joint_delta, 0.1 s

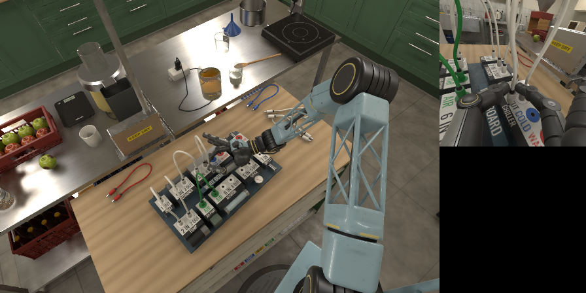R joints 66 65 25 107 62 56 -76, 641 -214 111, 59 75 -29, 80 -59 9, 8, tips 0 -18 176, 30 125 157, 0 14 178, -30 125 157. Torso joints 653. Base. Camera 194 151 1087, 40 -38 -83, -76 -65 -7

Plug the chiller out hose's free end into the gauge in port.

R500500500500500500500492t500504500i500500501m500494500r500500500
